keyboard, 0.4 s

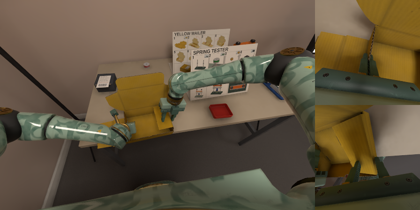R 52 501 294, -15 97 -19, 96 19 20, 40. L -167 554 283, -14 79 60, 98 1 21, 2. Base. Head -9 53. Camera 584, 0 80 61, 100 0 0

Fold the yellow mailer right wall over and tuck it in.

R> d5 r3 s21 i2 q11 j16 z40 L> f6 x2
